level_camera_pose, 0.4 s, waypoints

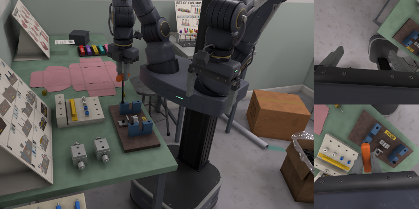R -100 445 917, 0 100 0, 86 0 -50, 17. L 163 346 604, 0 100 0, -75 0 66, 110. Base. Camera 633, 4 52 85, 100 -7 0
R475611479500600500586500450017 L541587401500600500425500566110 B500500500

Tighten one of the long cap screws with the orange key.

R475613479500600500586500450000
